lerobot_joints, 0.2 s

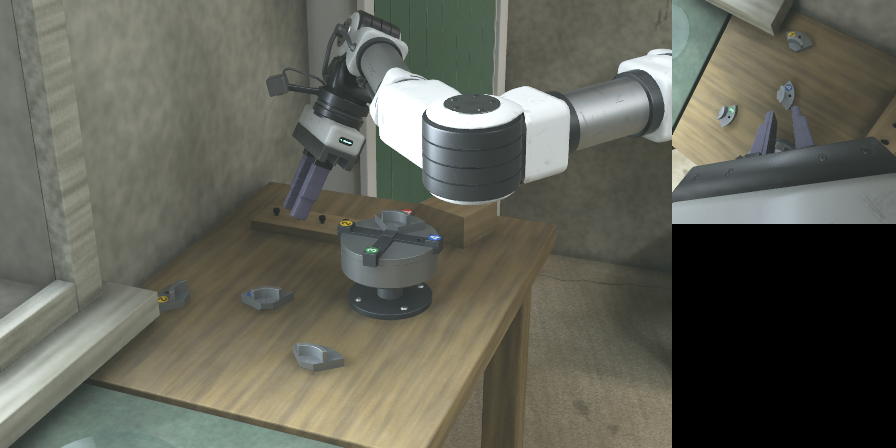R joints -35 88 90 119 119 99 -98, 727 -131 129, 43 19 -88, 30 -95 -6, 22. Torso joints 651. Base. Camera 695 1112 687, -1 -90 -43, -100 3 -3
{"j1.pos": -35.4, "j2.pos": 88.3, "j3.pos": 89.8, "j4.pos": 118.7, "j5.pos": 118.6, "j6.pos": 98.9, "j7.pos": -97.7, "grip.pos": 20, "t1.pos": 650.5, "forward.pos": 0.0, "left.pos": 0.0, "turn_left.pos": 0.0}

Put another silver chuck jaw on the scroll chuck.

{"j1.pos": -27.6, "j2.pos": 89.4, "j3.pos": 94.3, "j4.pos": 103.7, "j5.pos": 120.9, "j6.pos": 99.6, "j7.pos": -106.6, "grip.pos": 20, "t1.pos": 650.4, "forward.pos": 0.0, "left.pos": 0.0, "turn_left.pos": 0.0}
